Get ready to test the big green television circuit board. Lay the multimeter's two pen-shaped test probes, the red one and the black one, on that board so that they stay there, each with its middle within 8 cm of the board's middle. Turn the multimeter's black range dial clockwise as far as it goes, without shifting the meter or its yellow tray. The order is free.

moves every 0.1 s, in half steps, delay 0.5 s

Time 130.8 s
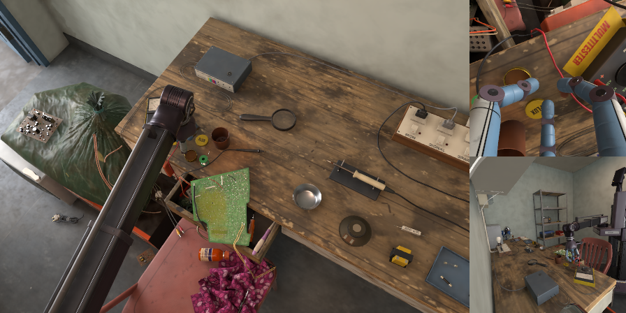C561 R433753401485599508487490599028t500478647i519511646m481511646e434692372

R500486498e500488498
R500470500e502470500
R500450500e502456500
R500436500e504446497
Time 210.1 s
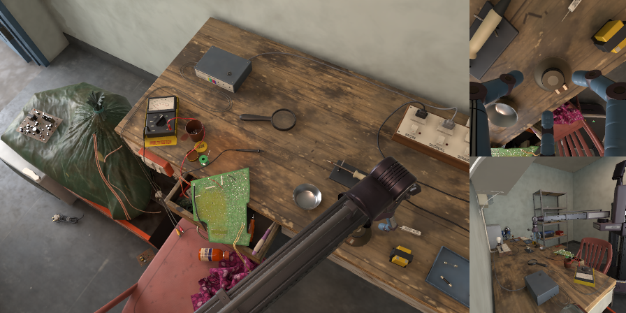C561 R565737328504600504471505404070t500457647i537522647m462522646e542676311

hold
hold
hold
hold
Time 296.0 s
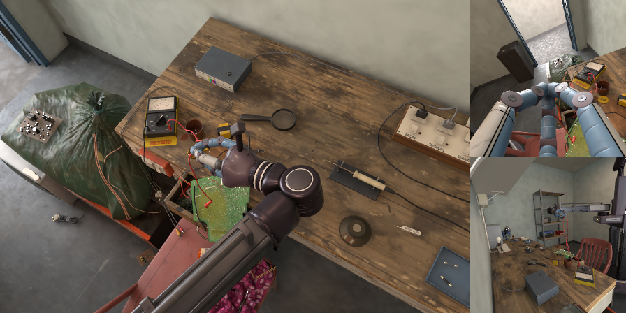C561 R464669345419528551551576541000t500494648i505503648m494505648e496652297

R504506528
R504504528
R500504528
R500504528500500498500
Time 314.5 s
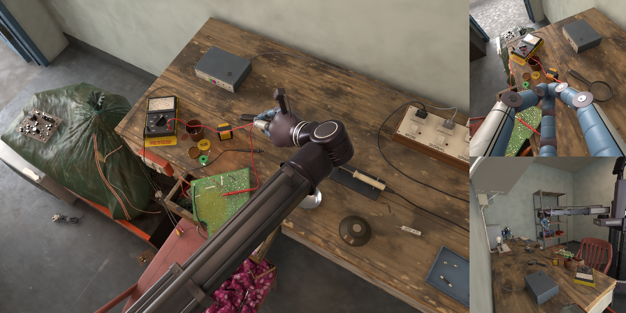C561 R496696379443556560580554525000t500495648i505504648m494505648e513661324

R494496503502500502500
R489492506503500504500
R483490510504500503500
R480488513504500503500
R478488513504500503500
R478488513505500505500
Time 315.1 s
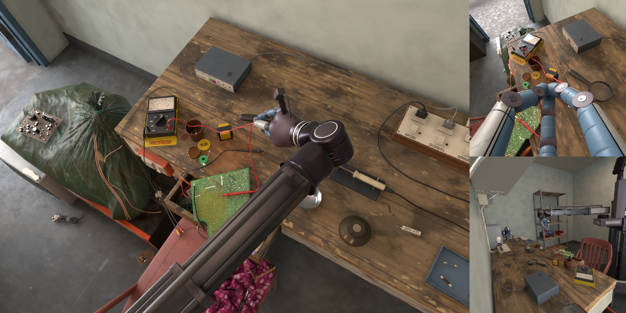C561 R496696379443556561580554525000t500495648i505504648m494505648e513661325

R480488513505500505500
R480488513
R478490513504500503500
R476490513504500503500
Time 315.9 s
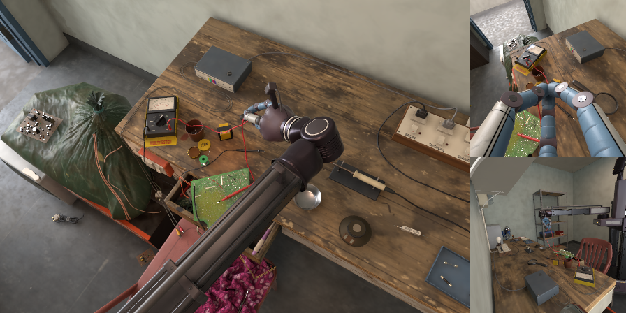C561 R490692383441550563578557527000t500495648i505504648m494505648e509661326

R475492511
R475494509502500502500
R475494511
R478500513502502498500
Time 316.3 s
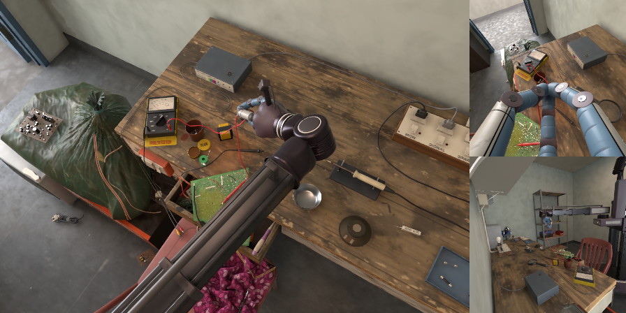C561 R485691385440548564577558529000t500495648i505504648m494504648e505662328

R482506517501502494500
R488514518499504490500
R494518519496504488500
R500520518496506486500
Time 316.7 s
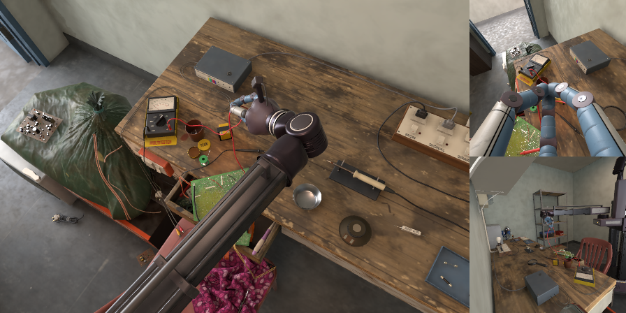C561 R481690387439546565576559529000t500495648i505504648m494504648e502662329

R506520515496506486500
R510520513494506489500
R511518511494506489500
R510516511495506493500
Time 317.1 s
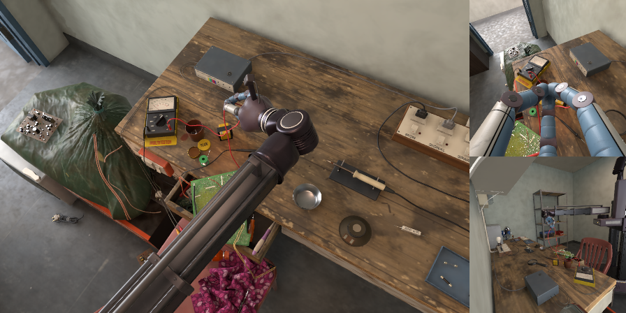C561 R478691390441547566577556529000t500495648i505504648m494504648e498662331

R509512507495506493500
R507508505
R506506501
R504504501498502498500
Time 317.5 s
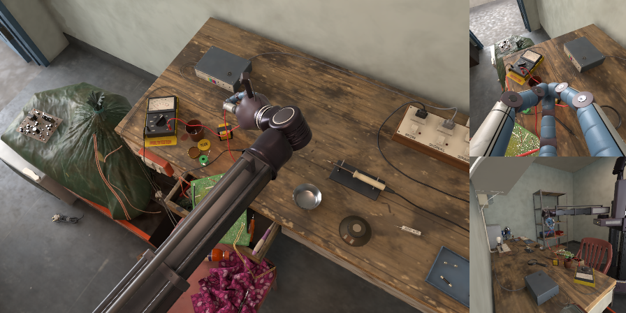C561 R479694393447553566582551525000t500495648i505504648m494504648e495662333

hold
hold
hold
R506502499501500496500
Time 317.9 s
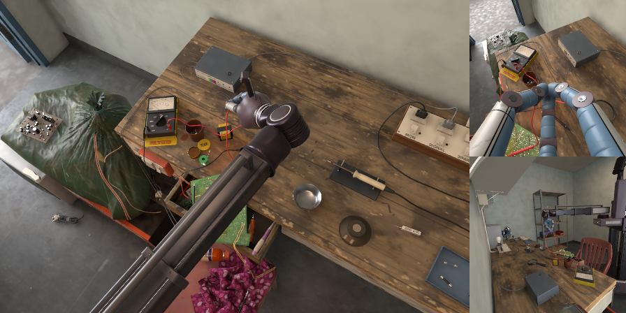C561 R480697394451557566585548521000t500495648i505504648m494504648e494662334

R514504500503500492500
R528508498504502483500
R540510499507502477500
R546514498508502471500
R550516499507502465500
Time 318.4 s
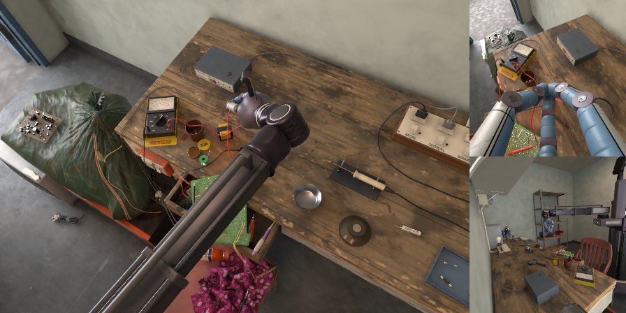C561 R481697394452558566586548520000t500495648i505504648m494504648e494662334

R550518499505502463500
R550518499503500461500
R548520500503498459500
R549520502501496460500
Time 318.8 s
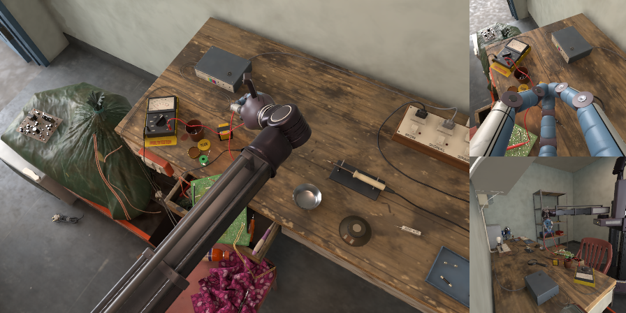C561 R485698394457560568589541520000t500495648i505504648m494504648e495662333

R547520502496496458500
R547520502495496460500
R544520500493494461500
R542520500491492461500
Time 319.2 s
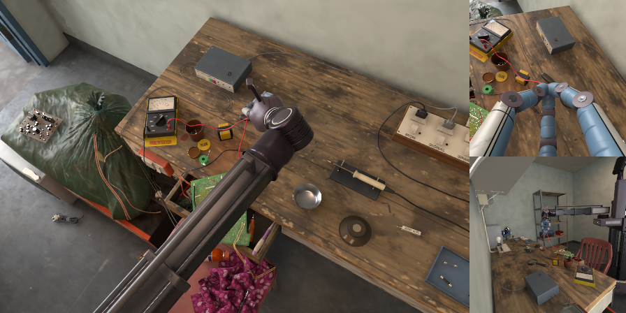C561 R494701395471565570596521521000t500495648i505504648m494504648e496662332

R540522501487490461500
R537522503485488464500
R535520503483486466500
R531520506483486466500
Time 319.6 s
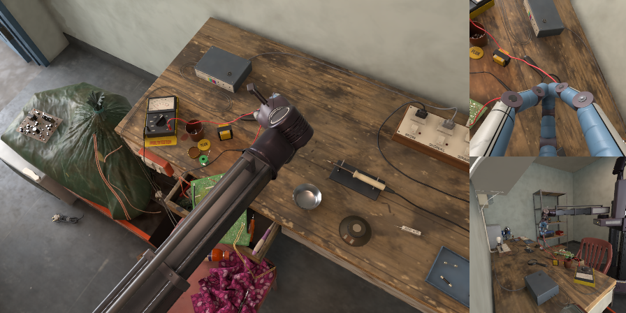C561 R502705395485571569597497523000t500495648i505504648m494504648e495662333

R529518506482484468500
R527518506480482468500
R525516507480480470500
R521516509480480472500
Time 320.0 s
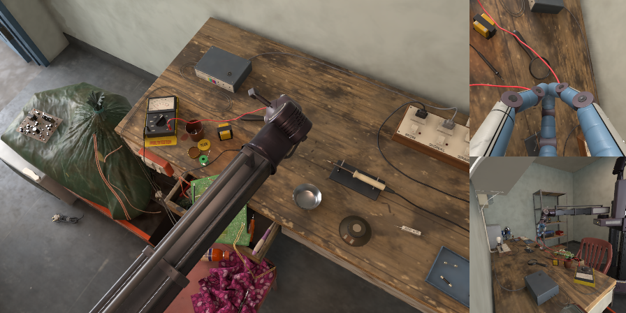C561 R510709395498577564593478529000t500495648i505504648m494504648e495662336

R515514510480478474500
R513512510481480478500
R511510507483482482500
R509508505486484486500
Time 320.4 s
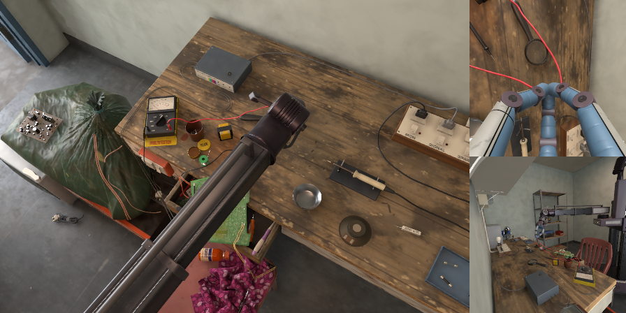C561 R515712396508582556584464541000t500495648i506504648m494504648e495662341

R506506503489488489500
R504504503493492493500
R504502501496496497500
hold
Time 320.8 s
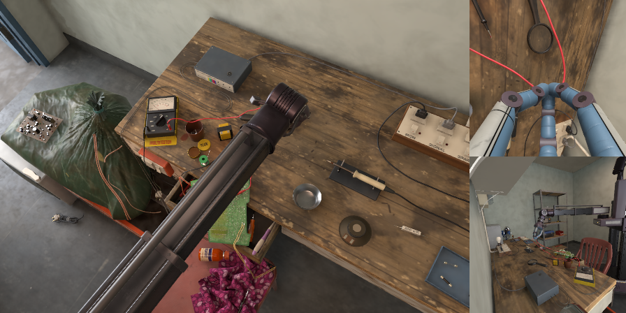C561 R518715397514587548572457555000t500495648i506504648m494504648e495662347

hold
hold
R500504500
R500516500e500516500
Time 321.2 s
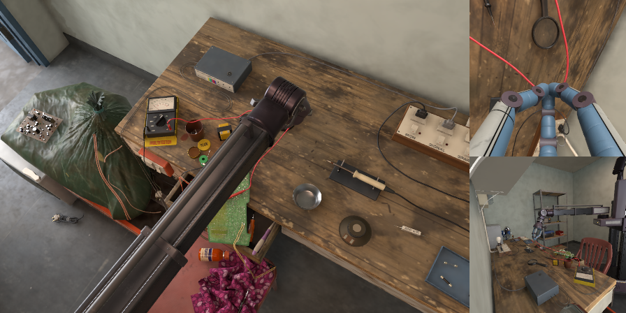C561 R520716398517589543564457564000t500495648i506504648m494504648e495662351

R500534500e500534500
R500554500e501548504
R500566500e503556506
R500570500e503558508
R500568500e501558504
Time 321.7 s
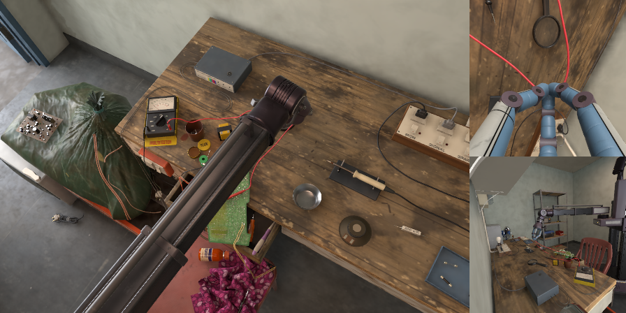C561 R520716398517589542563457565000t500495648i505504648m494504648e495662351

R500562500e500556500
R500548500e497552492
Re497534492
hold
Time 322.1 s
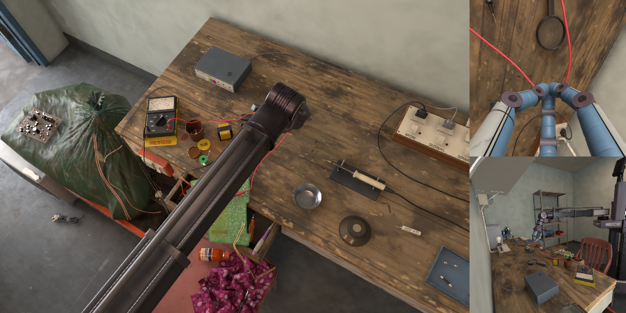C561 R520723398517589542563458565000t500495648i505504648m494504648e495669352

hold
hold
R500500500
hold
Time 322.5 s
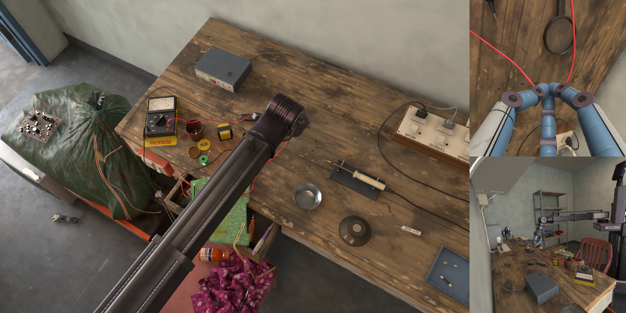C561 R520733398517589542563458565000t500495648i505504648m494504648e495678352

hold
hold
hold
hold
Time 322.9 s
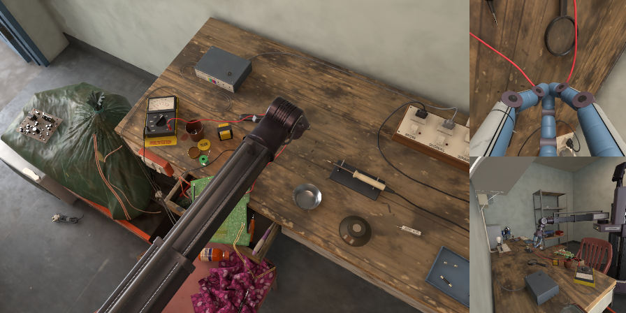C561 R520735398517589542563457565000t500495648i505504648m494504648e495680352

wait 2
R497500506500498498500
R492500513500496498500
R483500524499492496500
R476500533497490496500
R469500540497488494500
R466500545497486494500
R463500543497486492500
R463500541499486492500
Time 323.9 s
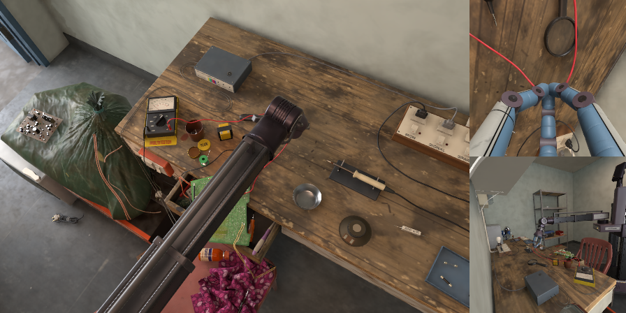C561 R520735399517589542562457565000t500495648i505504648m494504648e494680352

R459500540499486494500
R459500538499488494500
R460500536497488494500
R462500533497488494500
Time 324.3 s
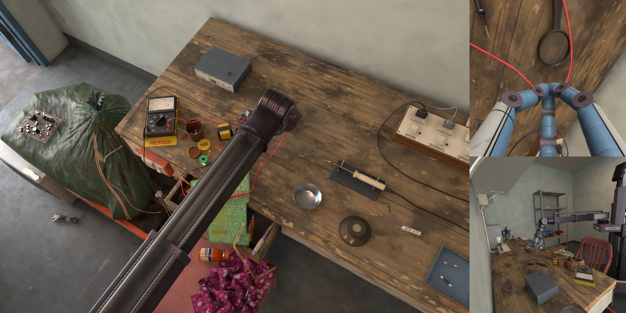C561 R515735405517589542557456570000t500495648i505504648m494504648e490680358

R465500529497490496500
R473498522497492496500
R480498515
R485498510500496498500
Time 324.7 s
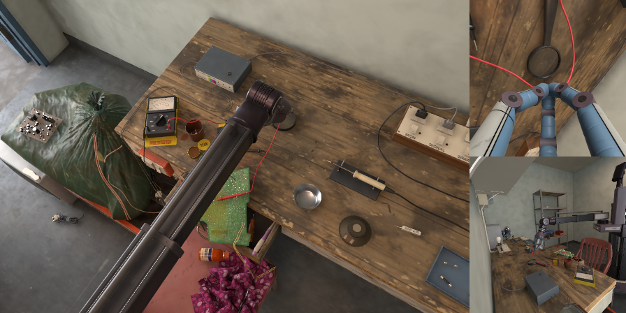C561 R508735412517589543549455574000t500495648i505504648m494504648e484680364

R493500505
hold
hold
R500500500
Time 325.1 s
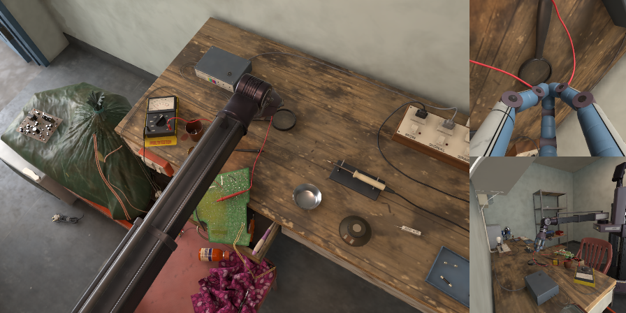C561 R502735417517589542543455578000t500495648i505504648m494504648e479680369

hold
hold
R508500497
R517500492500502500500
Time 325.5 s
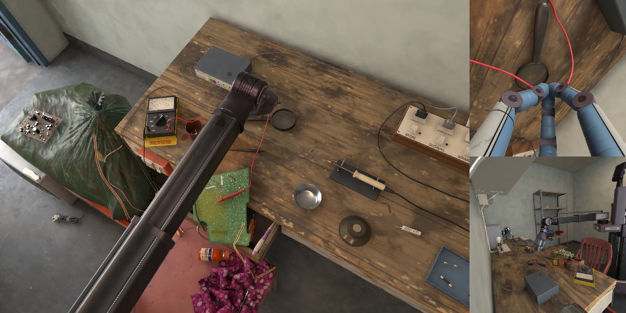C561 R500735418517589543541454579000t500495648i505504648m494504648e477680370

R530500486500506498500
R538500483500508498500
R542500482500508498500
R544500480500508498500
R546500480500508498500
R545498478500508498500
R545498478500508498500
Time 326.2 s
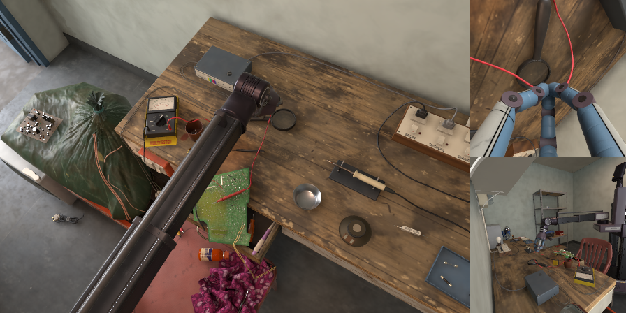C561 R503735417518589542542454578000t500495648i505504648m494504648e479680370

R543500478
R540500479500506498500
R536500481500506498500
R528498484
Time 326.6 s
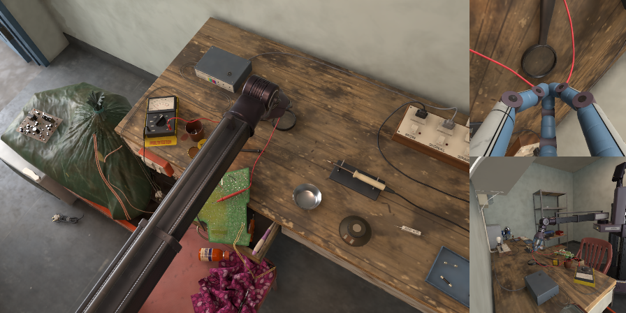C561 R510735414521589541545454576000t500495648i505504648m494504648e484680367

R519498489500504500500
R511500492
R504500497500502500500
hold
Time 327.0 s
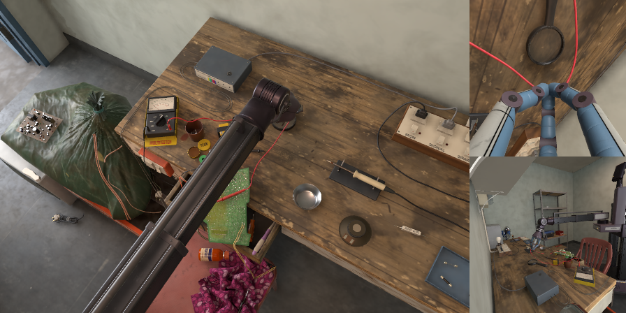C561 R518735410523589540548454575000t500495648i505504648m494504648e490680365

hold
hold
hold
R500504500
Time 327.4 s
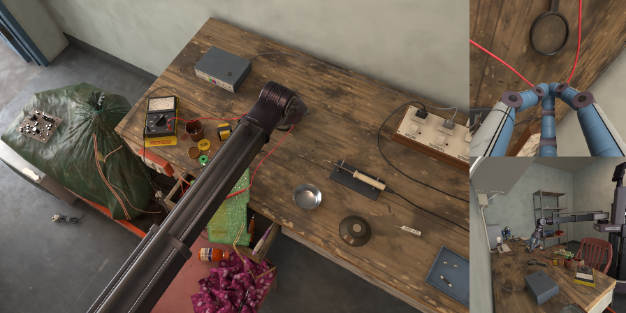C561 R522735408524589540550454573000t500495648i505504648m494504648e493680363

R500516500e502516500
R500534500e502534500
R500554500e502548502
R500566500e505556505
R500570500e505558505
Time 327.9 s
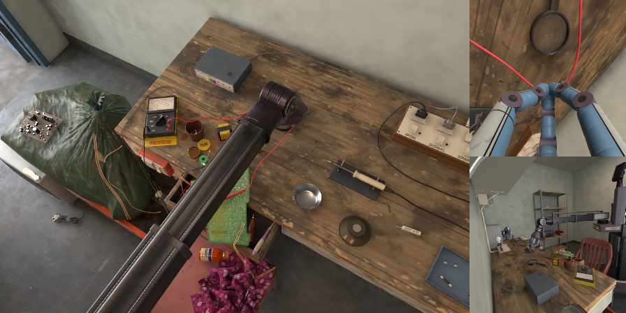C561 R522735408525589539550454573000t500495648i505504648m494504648e492680363

R500568500e504558503
R500558500e499556496
R500540500e497544492
hold
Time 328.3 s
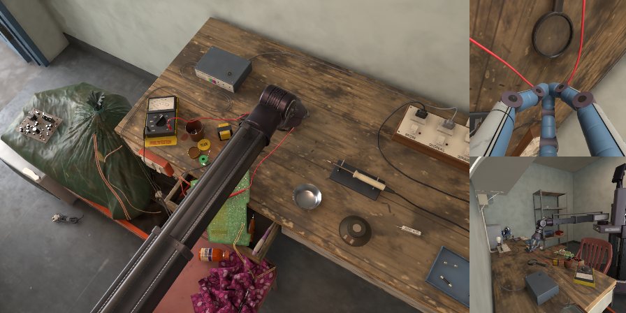C561 R522739408525589539550454573000t500495648i505504648m494504648e493685363

hold
hold
hold
hold
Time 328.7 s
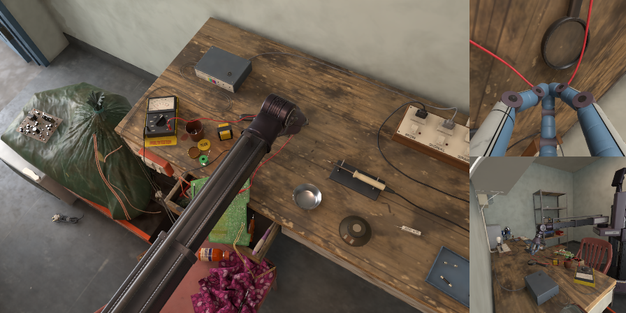C561 R522750408524589538550455574000t500495648i505504648m494504648e493695364

Rt500509495i488492492m511493493
Rt500499497i498498496m501498496
Rt500488499i509504498m492504498
Rt500486499i511506498m489506499
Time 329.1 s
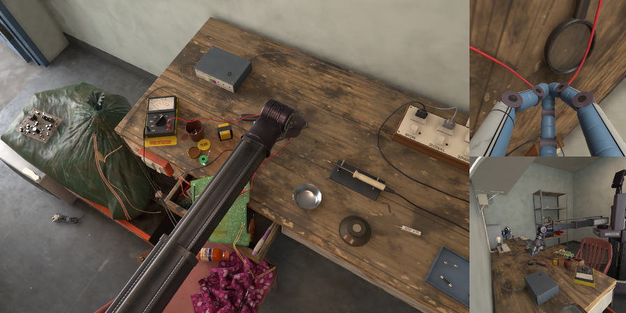C561 R522752408525588539550453573000t500495648i505504648m494504648e492698363

Rt500488500i511506500m489506501
Rt500495500i506504501m493504501
Rm497501501
hold
hold
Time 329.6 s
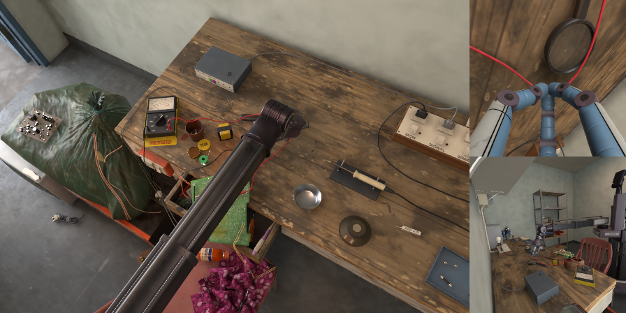C561 R522752408525588539550453573001t500491646i507504646m493504646e492698363

R500498498
R500488498e502488500
R500472500e502472500
R502452500e500458498
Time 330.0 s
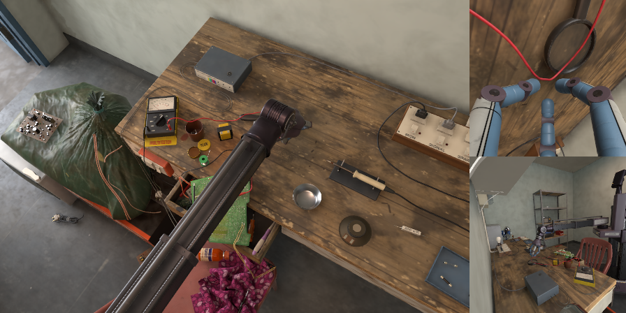C561 R522752408525588539550453573024t500480646i517510647m482510647e492698363

R500438500e497446496
R500430500e497444492
R500430500e497442494
R500438500e500444500
R500452500e505450505
hold
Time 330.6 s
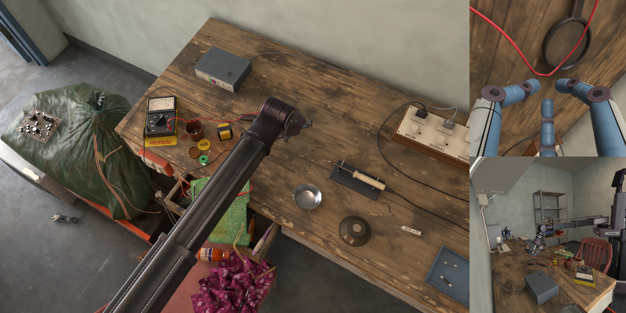C561 R522749408525588540550453573024t500480646i517510647m482510647e492694363

hold
hold
hold
hold
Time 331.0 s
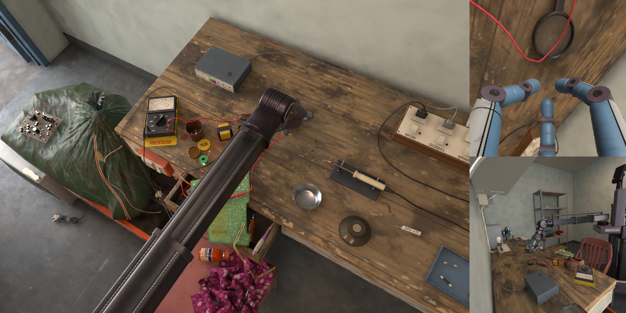C561 R522738408525588541549452573024t500480646i517510647m482510647e492684362

R488502502501512508500t500498500i502501500m499501500
R474504505504528516500t500493500i507503500m494504500
R455508510505546526500t500487500i511506500m489507500
R443510512506560533500t500484500i514508500m486509500
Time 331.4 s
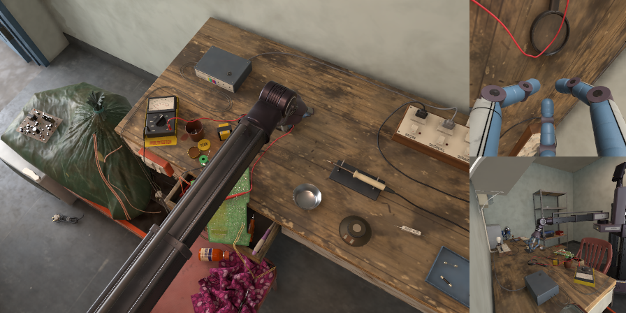C561 R522735408525588539550453573024t500480646i517510647m482510647e492680363

R435512513507570537500t500488500i512507500m489507500
R433512511507574537500t500493500
R431510509505576536500
R431510509503578536500
R432510507503578534500
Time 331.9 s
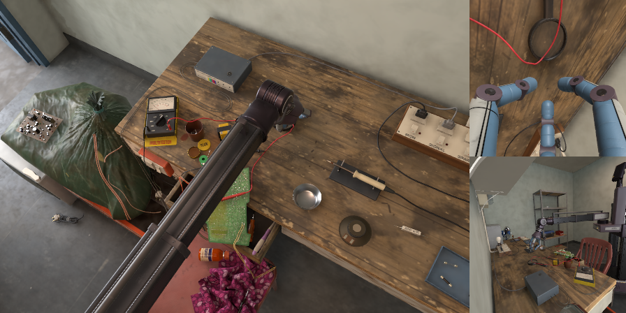C561 R518735409523590538562456565036t500473646i522513647m478513647e490680365

R432510507502578532500
R430508507500578530500
R432508505498580531500
R432506505498580529500
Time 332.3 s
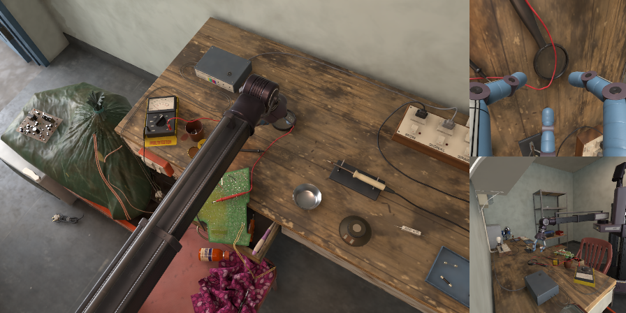C561 R507738411518593533591471531061t500461646i534519647m467519647e482680369

R432506505497580527500
R432506503497580525500
R432506501495582523500
R432506501493582521500
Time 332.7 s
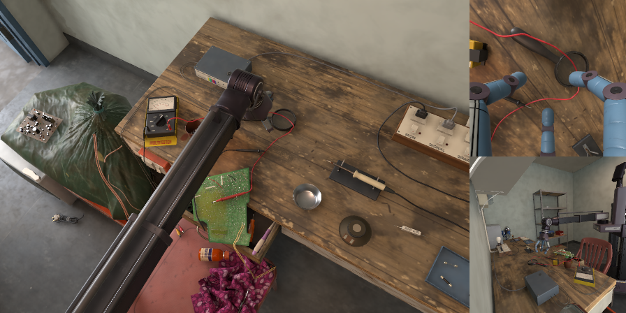C561 R495739412514596526599490486062t500461646i534520647m467520647e474680374

R433506499492582519500
R437504500492578515500
R443502499494570513500
R455502498493554509500
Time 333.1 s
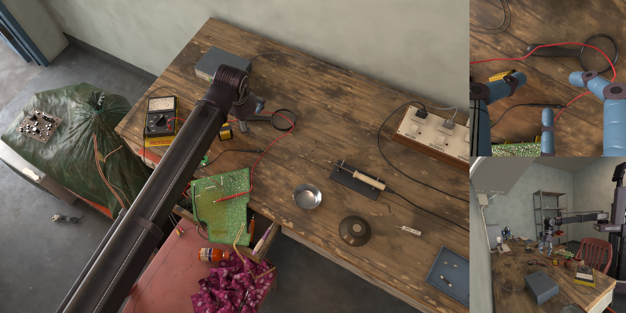C561 R483740412509598519582504443062t500461646i534520647m467520647e467680378

R469500498495538507500
R482500498497522504500
hold
hold
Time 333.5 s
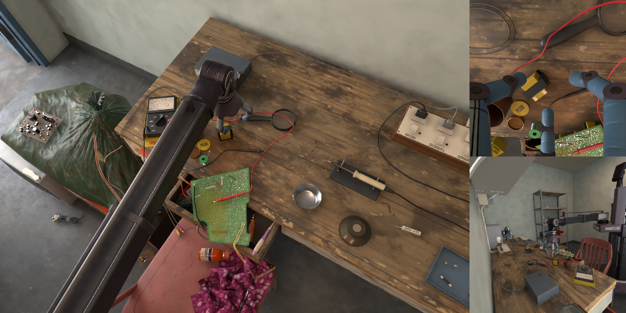C561 R472741412505599512545509411062t500461646i534520647m467520647e458680382

hold
Rt500502500i498499500m501499500
Rt500503500i495497499m505497499
Rt500502500i498499500m501499500
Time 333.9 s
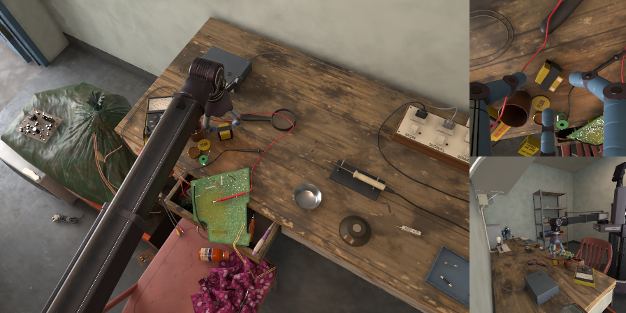C561 R465742412503600508520507402062t500461646i534520647m467520647e454680384

Rt500503499i496498499m504497498
Rt500499500i501501500m499500500
Rt500499500
hold
hold
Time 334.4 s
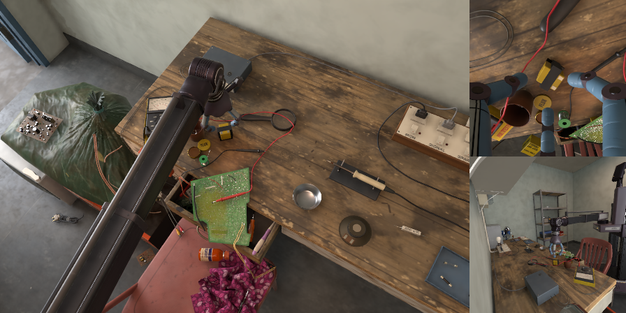C561 R465742412503600508519507402057t500463646i532518646m469518647e453680384

R500500500
R500510500e500510500
R500526500e500528500
R500546500e500542500
R500560500e500554500
R500562500e500558500
R500556500e500556500
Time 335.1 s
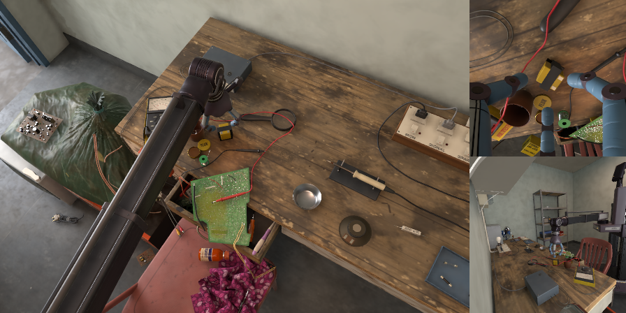C561 R465742412503600508519507402057t500463646i532519646m469518647e454680384

R500540500e500540498
hold
hold
hold
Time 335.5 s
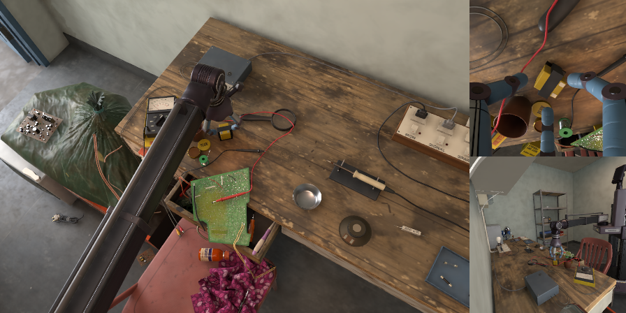C561 R465749412503600508519507402057t500463646i532519646m469518647e454686384

Rt500502500i498499500m502499500
Rt500504500i496498500m504498500
hold
Rt500504500i501500500m500501500
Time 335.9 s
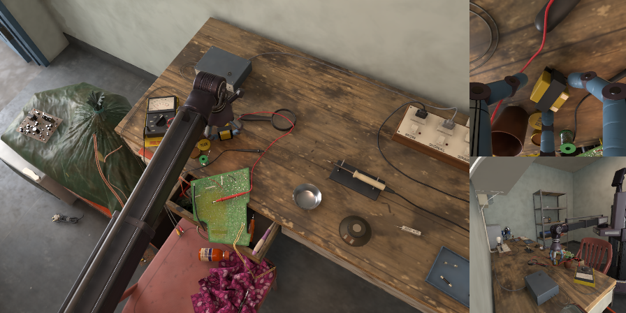C561 R465755412503600508519507402058t500463646i532519646m469518647e454694384

Rt500504501m500501500
Rt500504501
Rt500505500
Rt500506500
Rt500506500
Rt500505500
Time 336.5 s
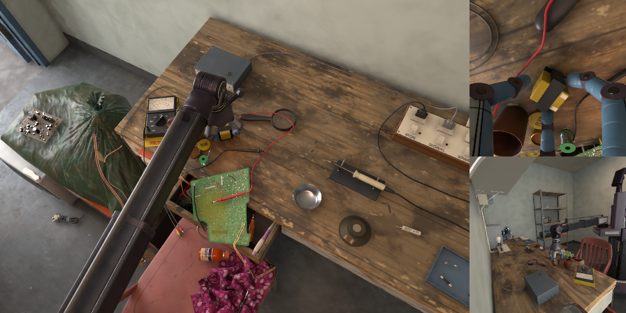C561 R465755412503600508519507402053t500468646i532518647m470517647e454694384

Rt500506500
Rt500505498i493496499m508495498
Rt500510495i485492496m515491495
Rt500514493i479489493m520488492
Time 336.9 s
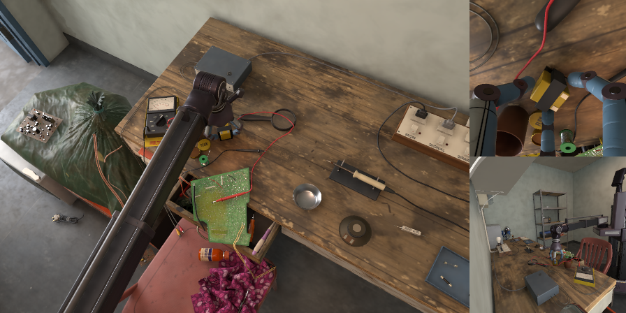C561 R465755412503600508519507402050t500474647i533519647m470518647e453694384

hold
Rt500512495i481490493m519491493
Rt500510495m519493493
hold
hold
